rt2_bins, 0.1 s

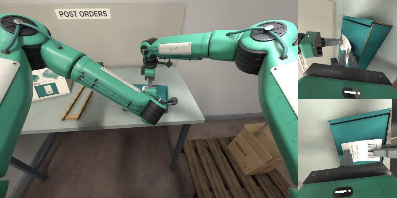R 683 5 83, 1 0 -100, -100 5 -1, 0. L 593 12 87, 89 8 -44, -44 2 -90, 11. Base. Head 1 41. Camera 139 2 466, 75 1 -66, 2 -100 0

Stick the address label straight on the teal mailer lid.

0 128 128 128 128 128 128 255 125 128 130 128 128 128 213 128 128 128 128 128
